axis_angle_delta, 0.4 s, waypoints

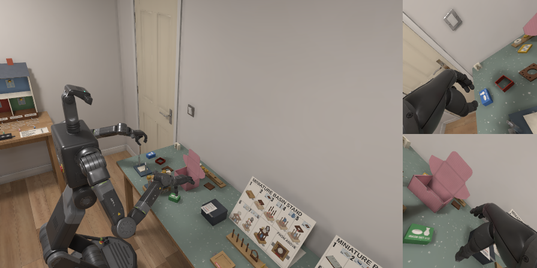R 484 -299 152, 34 -5 -94, 93 16 33, 96, tips 15 -12 123, 21 106 124, 4 106 125, -13 107 122, -28 104 102. L 485 277 178, 27 5 -96, -95 -14 -28, 28, tips 15 -25 124, 24 -68 125, 6 -68 125, -10 -41 65, -22 -39 60. Base. Camera -205 -1260 1167, 56 68 -47, 80 -60 8

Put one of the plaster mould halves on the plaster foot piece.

right position: 0.0 0.0 0.0; thumb: 0.0 0.0 0.0; index: 0.0 0.0 0.0; middle: 0.0 0.0 0.0; ring: 0.0 0.0 0.0; little: 0.0 0.0 0.0
left position: 3.0 6.6 -1.9; rotation: 0.12 -0.84 0.53 5.6; gripper: 3.0; thumb: 0.0 0.1 0.0; index: 0.0 -0.1 0.0; middle: 0.0 -0.2 0.0; ring: 0.0 0.0 0.0; little: 0.0 0.0 0.0
base: 0.0 0.0 0.0
